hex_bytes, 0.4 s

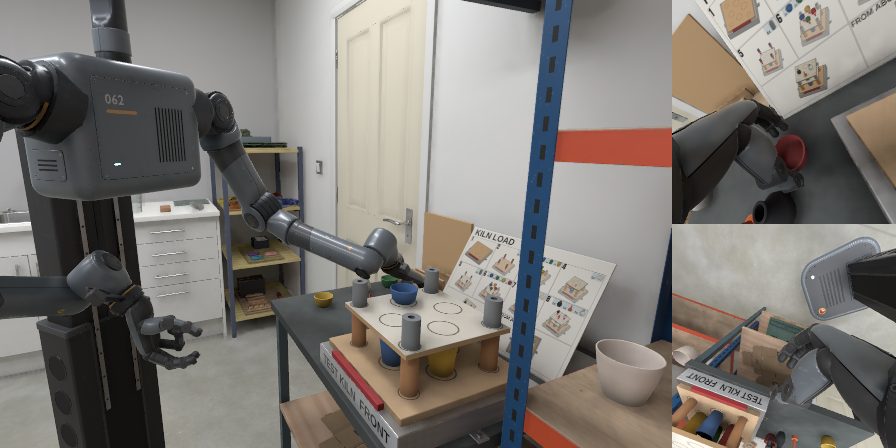R -281 387 684, 98 21 5, -21 98 -3, 38, tips 17 20 123, 26 74 125, 6 74 125, -13 40 66. L 210 455 1005, 1 100 -1, -82 0 -57, 70, tips 17 -3 123, 27 -90 125, 6 -90 125, -13 -40 67. Base. Camera 498, 0 21 98, 100 0 0

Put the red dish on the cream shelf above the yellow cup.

8008008008008008009B78008008008008008008008008008008008008067FE8B780080080065C7FF7AC80080384F800800854800800800800800800800
